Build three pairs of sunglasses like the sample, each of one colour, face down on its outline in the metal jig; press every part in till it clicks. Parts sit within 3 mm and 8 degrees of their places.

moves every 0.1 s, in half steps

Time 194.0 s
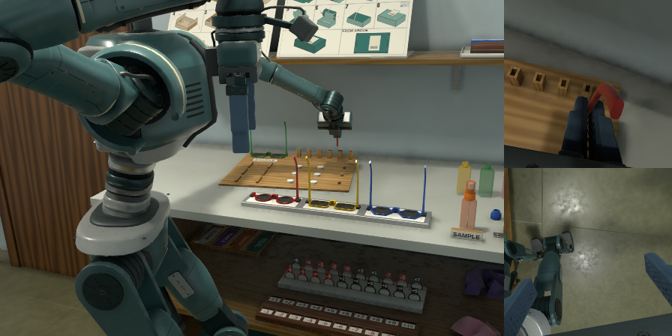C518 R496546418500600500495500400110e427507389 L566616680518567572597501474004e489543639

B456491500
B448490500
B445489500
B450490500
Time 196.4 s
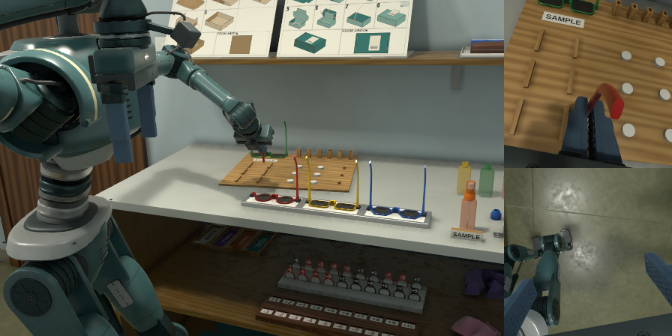C518 R461546412500600501495500400110e394507384 L500615637524568569594500467004e436542642

L432506420498504501500e504500500
L432510420498504501500
L436514418498506501500
L452520415499506503500
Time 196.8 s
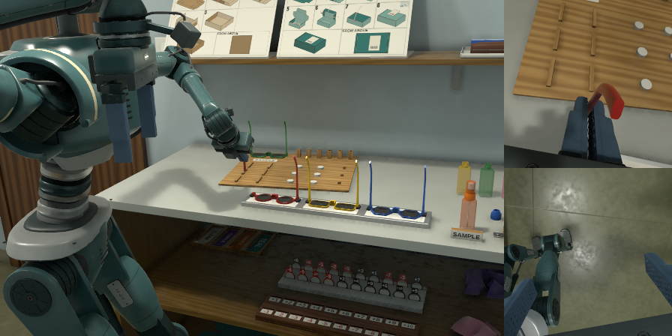C518 R461546412500600500495500400110e394507384 L486617620526569567593500463004e438543641

L475522416499504503500
L516520431
L549514450
L553508468e554506470
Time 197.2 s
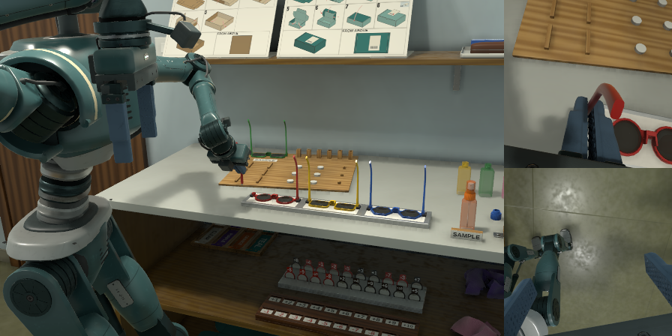C518 R461546412500600500495500400110e394507384 L487621605527570567592501462004e454549634

L540504482e535498480
L520500492
hold
hold
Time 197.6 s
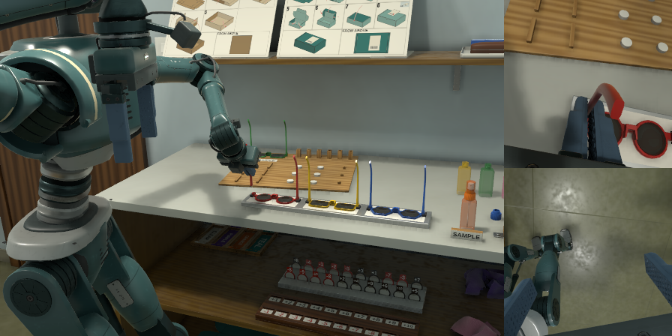C518 R461546412500600500495500400110e394507384 L492621603527570566592501462004e459548631

hold
L505502506
L509504509
L508514507500498500500
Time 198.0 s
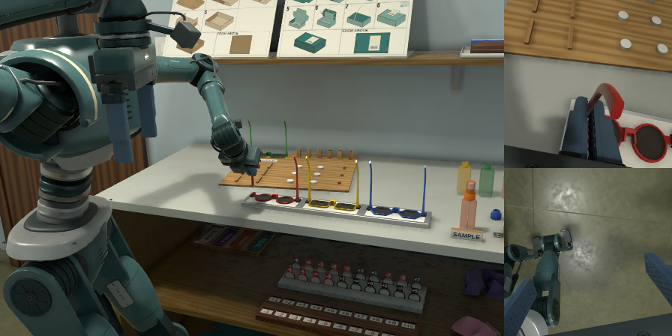C518 R461546412500600501495501400110e394507384 L494622604527570567592501462004e459548631

L504524503
L500520500
L499514498
L499510498
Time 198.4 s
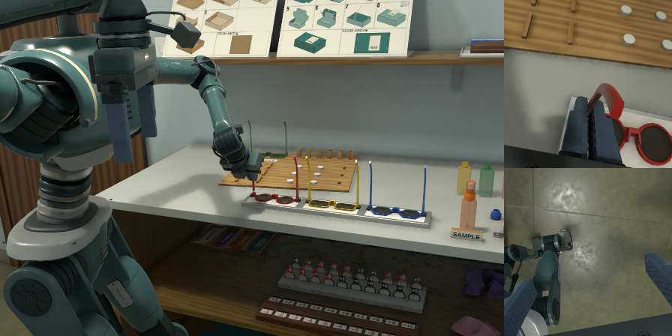C518 R461546412500600501495501400110e394507384 L494626604526570567593501462004e460550630

L500510500
L500516500
L500524500
L500520500
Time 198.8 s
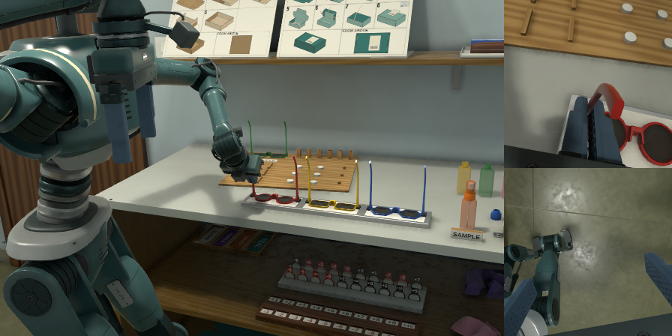C518 R461546412500600501495501400110e394507384 L494627604527569568593501462004e460551629

L501518502
L501510502
L501504502
L501502502
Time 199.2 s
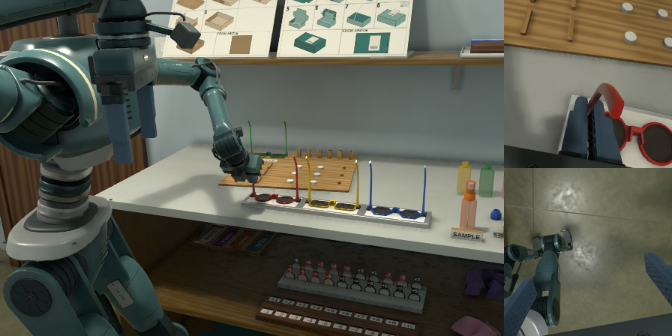C518 R461546412500600501495501400110e394507384 L494627604526569567593501462004e460551629

hold
hold
L500500500
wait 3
L500500500500500500510
hold
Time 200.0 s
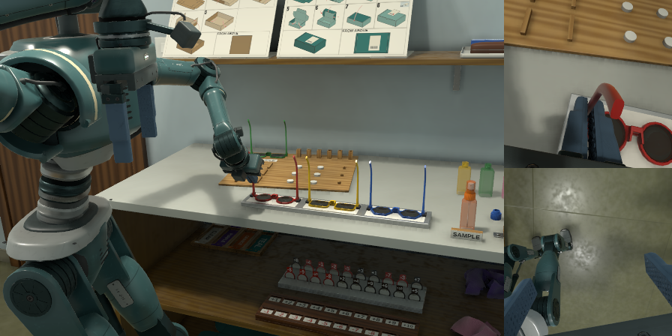C518 R461546412500600501495501400110e394507384 L494627604526570567593501462006e460551630

hold
hold
L498496496
L494484485
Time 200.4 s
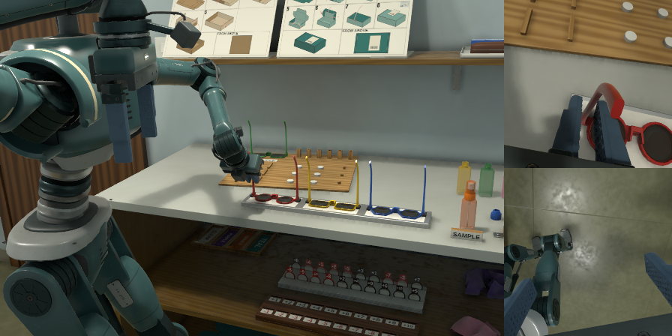C518 R461546412500600501495501400110e394507384 L493627604526570567593501462014e460551630

L485474476
L471472479
L452476493
L429486516
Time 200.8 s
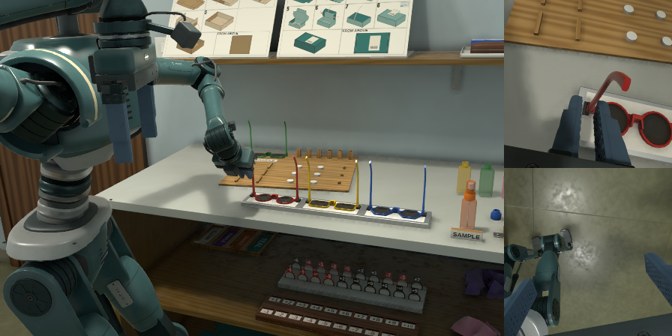C518 R461546412500600501495501400110e394507384 L489622600527570567593501462014e459551630

L419484526
L425464520500500500500
L452464507
L482482500
